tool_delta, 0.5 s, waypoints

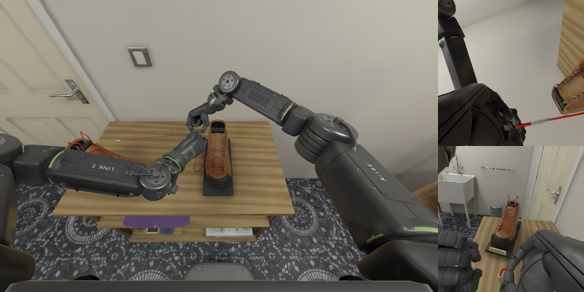R -80 409 397, -16 84 -52, -94 4 35, 0, tips 15 32 91, 16 43 92, 6 37 54, -8 35 48, -18 35 43. L -87 401 362, -18 35 92, -94 21 -27, 6, tips 14 -26 90, 15 -53 92, 5 -37 62, -9 -34 55, -18 -33 50. Base. Head 0 50. Camera 714, 0 77 64, 100 0 0

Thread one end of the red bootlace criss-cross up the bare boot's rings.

R500496495520467484501t500506497i501494496m500500500r500500500l501499501 L518491509504480526501t500500500i500501500m500500500r500500499l500500500 B500500500 E500500
